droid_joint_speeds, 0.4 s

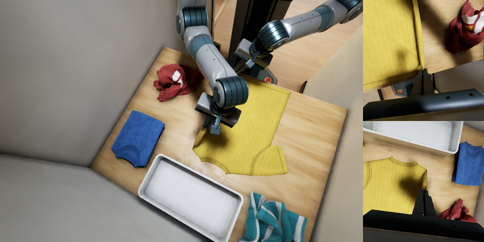R joints 27 0 -34 87 2 -112 40, 575 -81 122, 7 -21 -98, -15 -97 19, 3. L joints -7 8 -42 116 17 -95 37, 278 -33 54, -5 -32 -95, -14 -93 33, 3. Torso joints 930. Camera 789 -23 812, -27 -21 -94, -31 94 -12

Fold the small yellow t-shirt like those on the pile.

[0.02, -0.05, -0.02, -0.06, -0.04, 0.02, 0.02, 0.98, -0.01, 0.03, 0.03, 0.01, 0.05, 0.03, -0.02, 0.99, 0.000]
